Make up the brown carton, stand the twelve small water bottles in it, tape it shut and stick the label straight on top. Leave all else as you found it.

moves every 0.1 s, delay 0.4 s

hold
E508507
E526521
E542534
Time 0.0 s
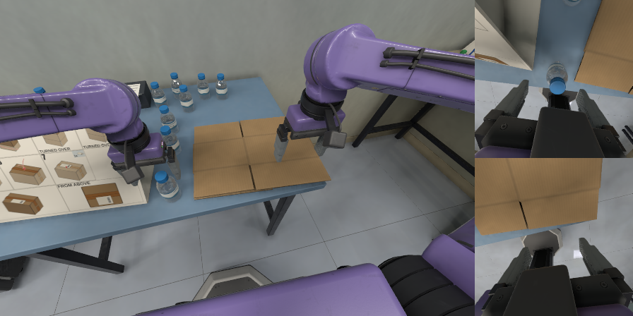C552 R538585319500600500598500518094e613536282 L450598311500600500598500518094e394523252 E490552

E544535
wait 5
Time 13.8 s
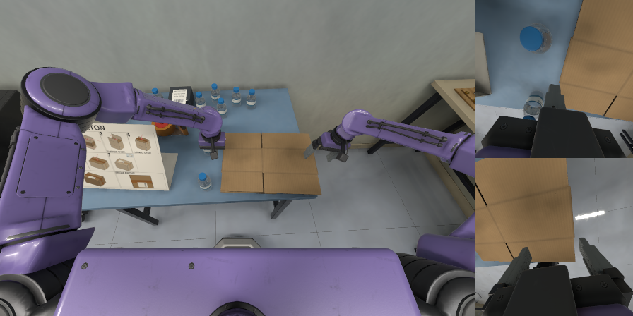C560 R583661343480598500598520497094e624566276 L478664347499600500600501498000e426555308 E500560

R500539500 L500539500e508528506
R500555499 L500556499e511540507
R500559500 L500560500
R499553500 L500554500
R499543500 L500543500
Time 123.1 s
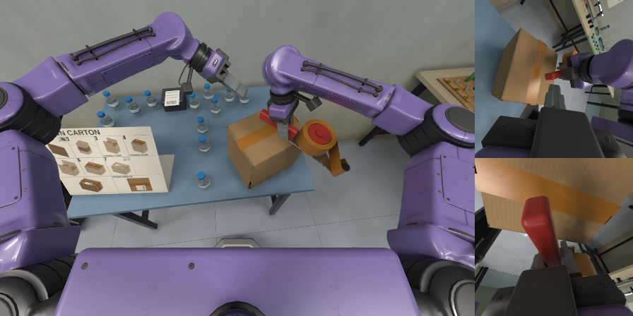C560 R541617341526595485553500585026e597568303 L506590357577562487539437433000e407557302 E500560

R500498498
hold
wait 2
B499500501
B494500510
B484500526
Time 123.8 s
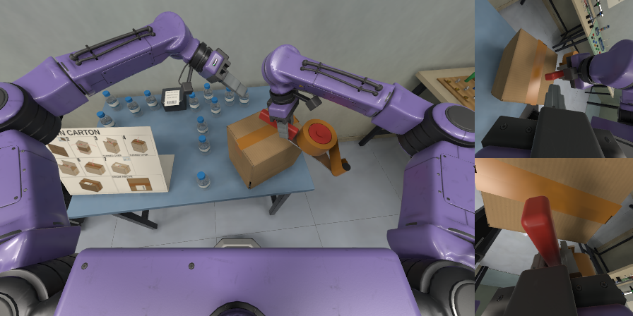C560 R541617341526595484553500585026e596568303 L506590357577562487539437433000e407557302 E500560

R498498498 L497499498 B473499543
R495496496 L495497495 B464499554
B460498559
B459498561
L501499499 B463499557
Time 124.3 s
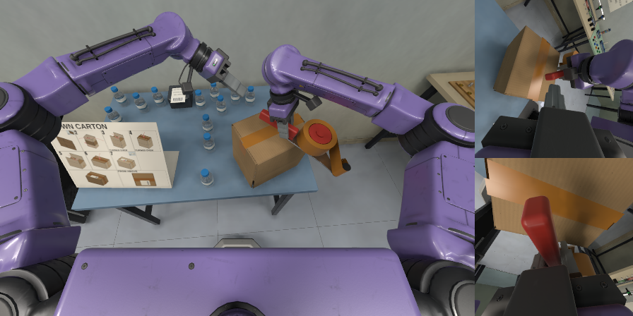C560 R541618340526595483553501585026e595568301 L506591356577563486540437433000e406557300 E500560

B470499544
L502501502 B481500529
R502500502 B493501512
R503500502 L503502502 B506501506
B517501514
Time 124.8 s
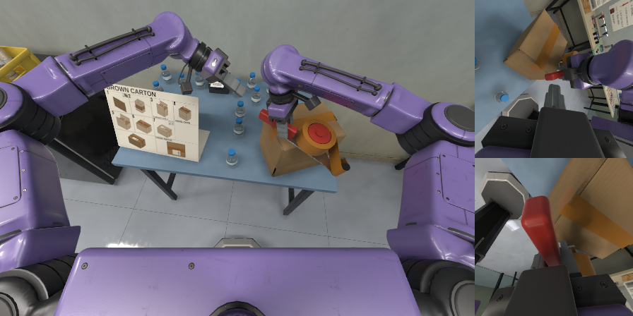C560 R541617341527595484553499585026e598568304 L506590357577562487539437433000e409557306 E500560

B527501526
R498500502 B537502537
R495499501 L495500502 B547503544
B555504550
R498500502499499499500 B561504552
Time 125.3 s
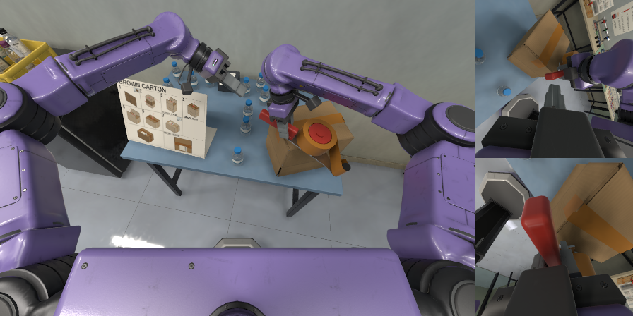C560 R541617341526595484553500585026e596568302 L506590357577563487540437433000e406557302 E500560

R500500502 L500501502 B567504554
B571505556
B574505559
B574505560
B573505558
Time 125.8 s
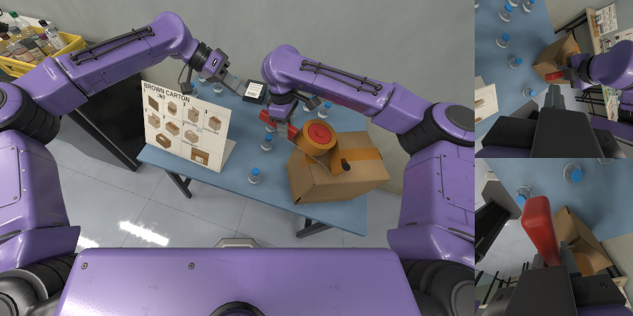C560 R541617341526595484552500585026e596568303 L506590357577562487540437433000e407557302 E500560

B570505557
B567504552
B561503546
B554503542
B545502537
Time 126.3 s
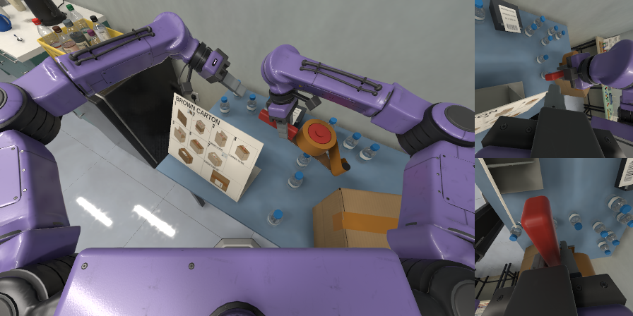C560 R541617340526595484552500585026e598568297 L506591357577562487539437433000e409557300 E500560

B537502529
B526501520
L501498496 B516501512
R503497496500501499500 L502498496
R503497496
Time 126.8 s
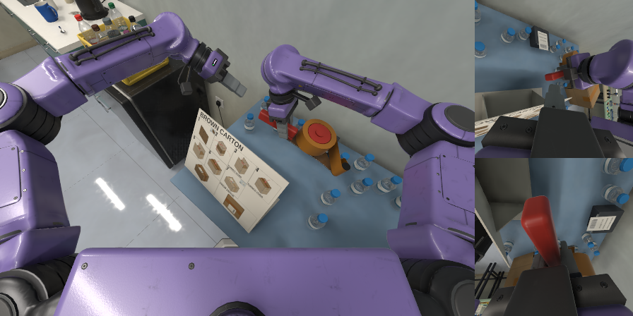C560 R541617340526595483552501585026e597568299 L506591357577562486539437433000e408557300 E500560

hold
hold
L499500501
hold
hold
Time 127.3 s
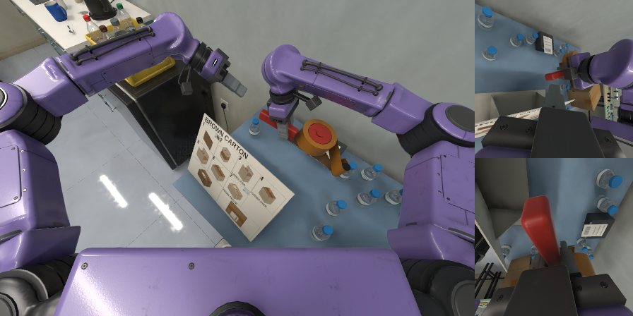C560 R541617340526595484553500585026e596568303 L506590357577562487539437433000e407557302 E500560

hold
hold
hold
hold
R499520503
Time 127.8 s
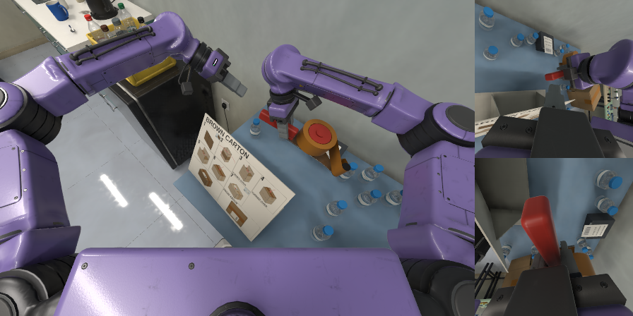C560 R541617340526595483553500585026e597568302 L506590357577562487539437433000e407557302 E500560

R499541506
R499561508e493546501
R499569510
R499573510
R499574510500500498500e486550496
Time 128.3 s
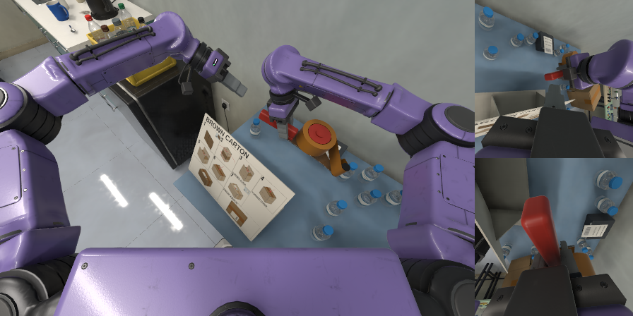C560 R541619341526595484553500585026e597568303 L506590357577562487539437433000e407557302 E500560

R499574510e484548494
R499574510e480546494
R499573510e479542493
R499573509500500498500e476538493
R499568507499500497500e474532493
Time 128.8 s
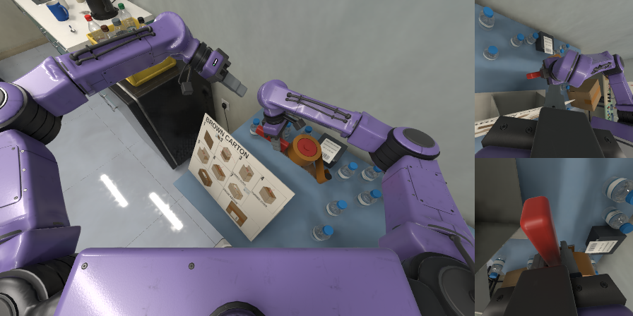C560 R541644345526595483553501585027e593585303 L506590357577562487540437433000e407557302 E500560

R500561504498500495500e470527495
R501552502497500494500
R501544500496500492500
R502535499496500491500
R501528499496500492500
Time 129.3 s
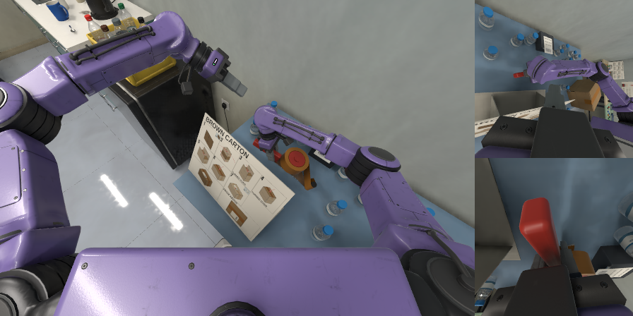C560 R540671348528594482553500585026e585601301 L506590357577562487540437433000e407557302 E500560

R501519499498500494500
R501511499499500498529
hold
R501502499501500501500
hold
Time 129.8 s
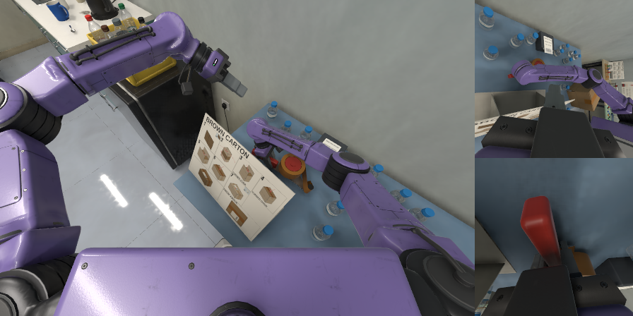C560 R541686349537590476553501585026e572607301 L506590357577562487539437433000e407557302 E500560

hold
hold
hold
hold
R499499501 L500501500499499501500
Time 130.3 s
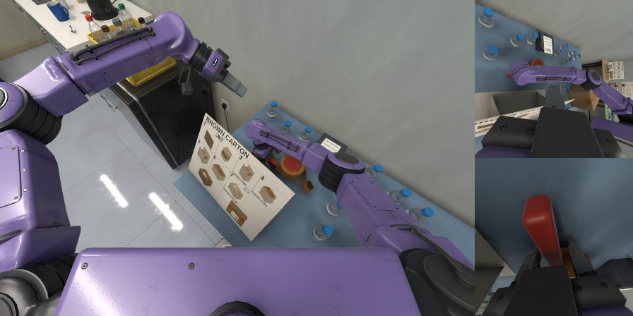C560 R541687349538589476553500585056e569607301 L506590357577562487539437433000e407557302 E500560

R492481506e497495504 L498505497497492504500
R484460511e496486508 L496509492494485507500
R481440515502503504500e506478511 L494512488491478510500
R484429514504507508460e519472512 L491514485490475512500
R493425513506513514460e539470507 L491514484489474513500
R501423511508517519460e553470501 L491515484489473514500
R508422510509520522480e559472495 L492516485489473514500
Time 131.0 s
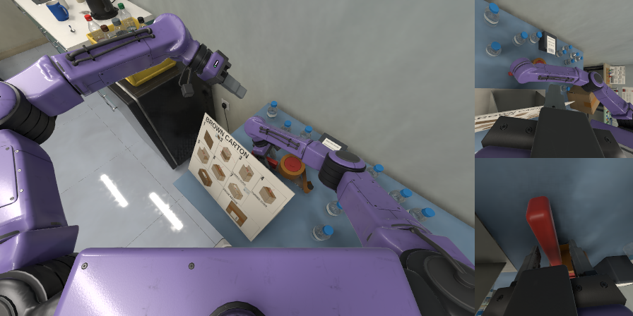C560 R538682350538589476553500585056e569606301 L506592356575565491547437439000e406555301 E500560

R510421510510521524500e559473490 L491516485489473514500
R512422510510522524500e555475486 L490516484489473514500
R513424512510522524500e550479483 L489515484489473513500
R519431514510521524500 L489515483489473513500
R526441518509520523500 L490516483489473513500
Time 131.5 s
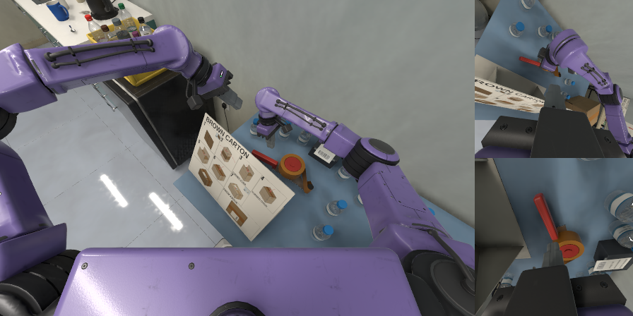C560 R537655355516597480566504575000e582596304 L503597350564577505573440468000e403545295 E500560

R539455523508517520500 L490515483489473514500
R550468527507515516500e530494480 L490516483489473514500
R560481531506512514500e524499482 L489515483489473514500
R563490532505511512500e519499484 L489514484490474513500
R550496525504508509500 L491511488492481510500
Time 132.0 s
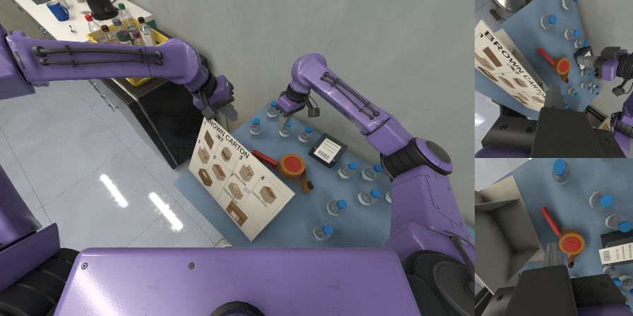C560 R543629360483598493581518556000e601588298 L499603344548587512587452504000e407531291 E500560

R532498516 L494506492495488506500
L497503496
hold
hold
hold
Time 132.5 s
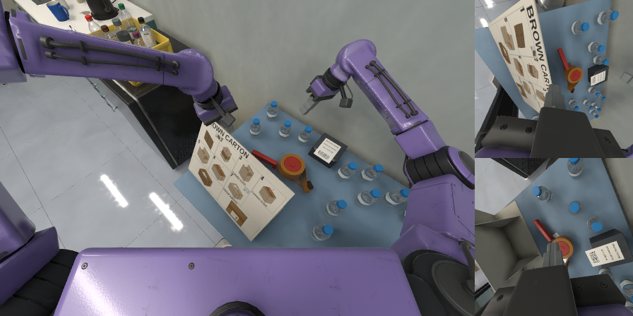C560 R563622371466594504584529546000e609587292 L495608339529595513588468537000e418520286 E500560

hold
hold
L501500500
R500500500 L501501501
hold
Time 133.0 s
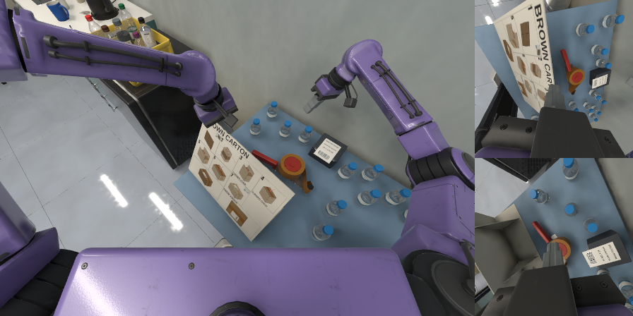C560 R565622372465594505585529545000e611587291 L495609338527595512587470540000e420519286 E500560

hold
L501500500
R500500500
hold
hold
B498500498
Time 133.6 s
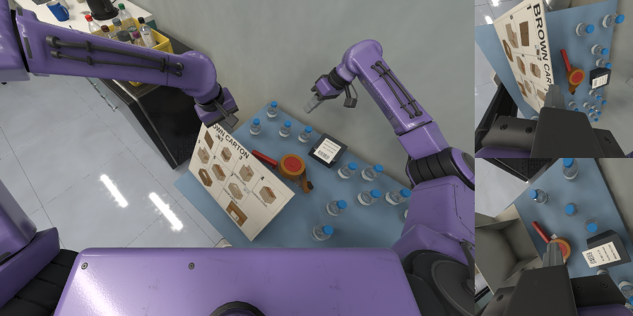C560 R565623372465594505585529545000e611587291 L495609338527595512587470540000e421519286 E500560

B491500492
B480500485
B469500480
B459500477
R500497495 L501497495 B450500470
B441501462
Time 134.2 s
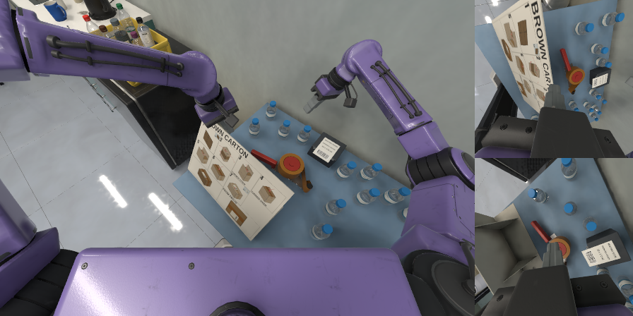C560 R565623371466594505585529545000e611587290 L496609338527595512587470540000e421519285 E500560

R500499498 B435501456
B430501449
B427502446
B426502442
R500499499 B427502441
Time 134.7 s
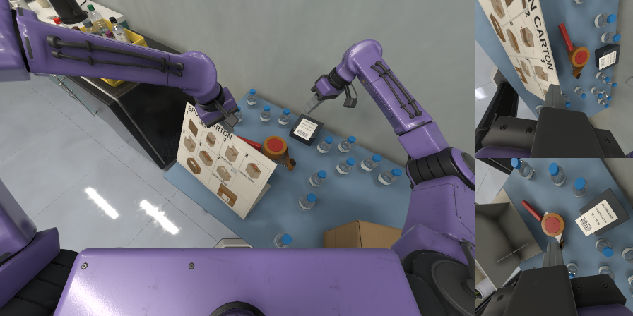C560 R565623372465594505585529545000e611587290 L496609338527595512587470540000e421519285 E500560

L499500500 B429502442
B432502443
B438502448
B445501454
B454501460
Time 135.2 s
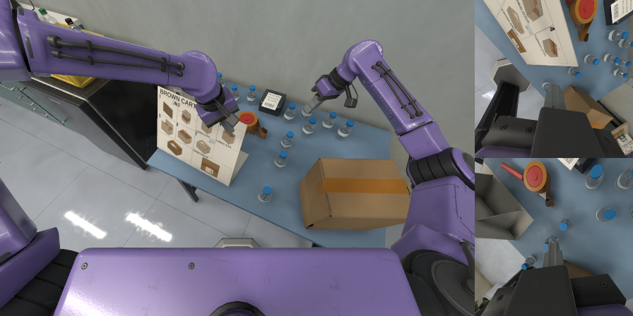C560 R565623372465594505585529545000e610587291 L495609338527595512587470540000e420519286 E500560

R498501502 B463500468
R497501503 L498501503 B474500476
L498501503 B485499487
B496499490
L498501503 B507499483
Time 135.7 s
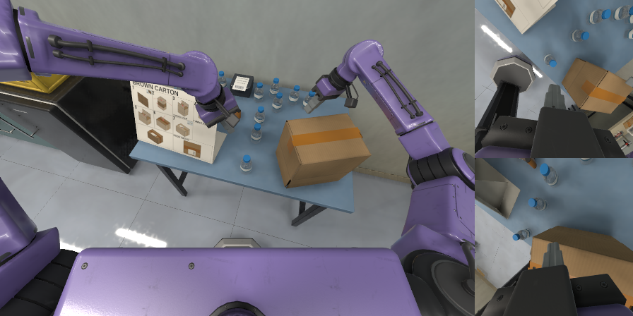C560 R565622372465594505585529545000e611587289 L496609338527595513587470539000e421519286 E500560

B517499466
L501501502 B526498448
R504502502 L504501502 B532498436
B536497431
R503501500 B536497432
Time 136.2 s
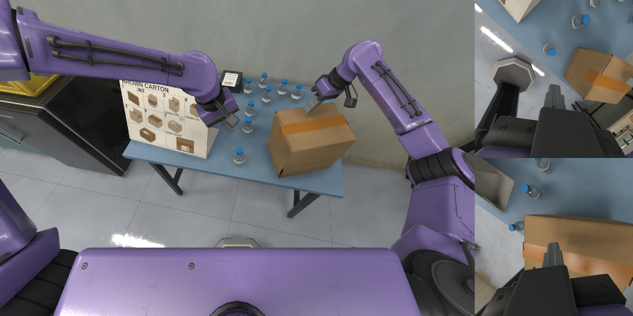C560 R565622372465594505585529545000e611587292 L496609338527595513587470539000e421519287 E500560

L500500500 B532498438
R499499498 B525498452
B517499468
L498499497 B508499485
R496498498 L497499497
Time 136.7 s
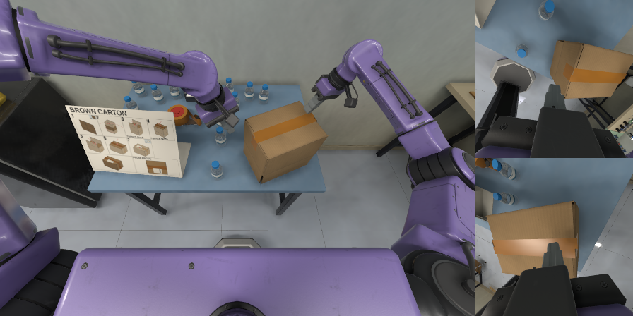C560 R565623372465594505585529545000e610587290 L496609338527595512587470540000e421519285 E500560

R496498499
hold
hold
hold
R501508501 L501516501 B500500500
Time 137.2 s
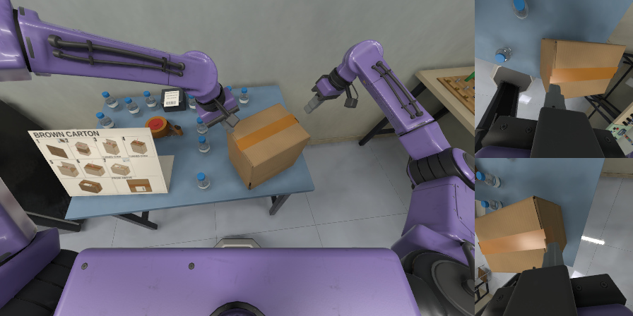C560 R565623371465594505584529545000e610587290 L496609338527596512587470540000e420519285 E500560

R500514500 L500532499
R499521500 L499547499
R500525500 L500554499
R501526501500499500500 L501556500500499500500e517517521
R502525501 L501554499
